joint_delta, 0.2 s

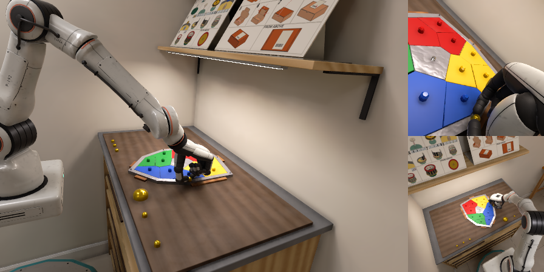R joints 30 17 114 47 39 -102, 603 -180 26, 4 1 -100, 96 28 4, 2, tips 24 48 154, 26 80 157, 9 62 98, -14 58 88, -30 57 79. Torso joints 462. Base. Camera 254 -886 482, 46 83 -33, 89 -45 9

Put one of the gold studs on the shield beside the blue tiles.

R500499500498501502501t500499500i500500500m500500501r500500500l501500500 B500500500
